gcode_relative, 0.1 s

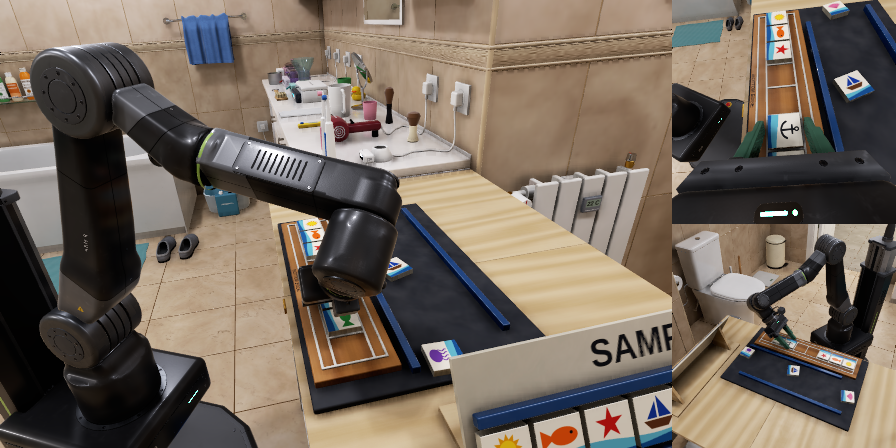R 490 77 40, -33 61 -72, 88 47 0, 56. Base. Camera 663 -418 430, -28 85 -45, 96 28 -6

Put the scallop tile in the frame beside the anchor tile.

G91 G1 X0.0 Y-0.1 Z5.6 A0.0 B0.0 C0.0 S61.9
